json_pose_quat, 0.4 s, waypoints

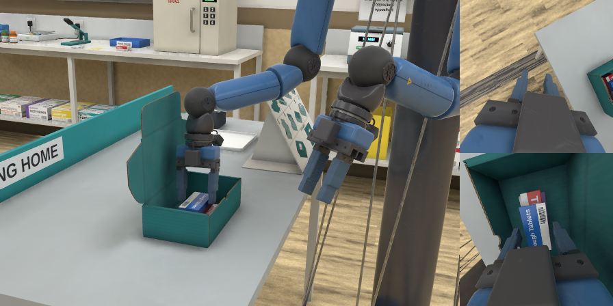R 482 -182 61, 14 17 -98, 61 -79 -6, 66. L 495 222 220, 46 -1 -89, -2 -100 0, 34. Base. Camera 1080 796 546, -55 -78 -31, -82 57 2
{"right": {"position": [0.482, -0.182, 0.061], "rotation": [0.061, -0.943, -0.315, -0.092], "gripper": 0.066}, "left": {"position": [0.495, 0.222, 0.220], "rotation": [0.003, 0.971, -0.009, 0.237], "gripper": 0.034}, "base": [0.000, 0.000, 0.000]}

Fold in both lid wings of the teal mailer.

{"right": {"position": [0.482, -0.181, 0.085], "rotation": [0.059, -0.943, -0.315, -0.091]}, "left": {"position": [0.496, 0.222, 0.220], "rotation": [0.005, 0.971, -0.010, 0.240]}}
